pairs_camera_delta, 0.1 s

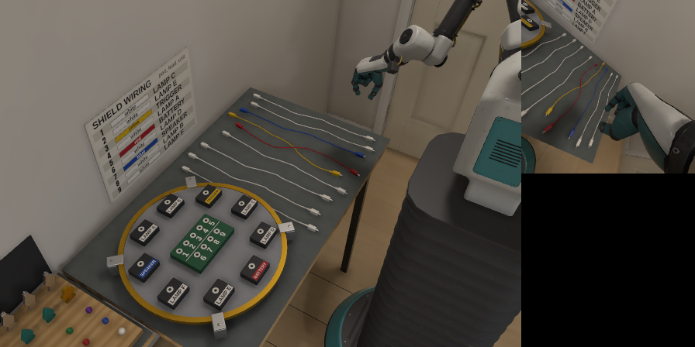R 308 -238 1457, 0 69 72, -86 -37 35, 13, tips 15 27 125, 15 67 126, 6 43 75, -10 40 66, -22 39 60. Base. Camera 1142, 0 -69 -72

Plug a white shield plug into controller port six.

position x=+1 y=+0 z=+0 rotation rx=+0.1 ry=+0.0 rz=+0.0 grip=+1 thumb thumb_x=+0 thumb_y=-1 thumb_z=+0 index index_x=+0 index_y=+1 index_z=+0 middle middle_x=+0 middle_y=+0 middle_z=+0 ring ring_x=+0 ring_y=+0 ring_z=+0 little little_x=+0 little_y=+0 little_z=+1 | base forward=-1 left=-5 turn_left=+3.7
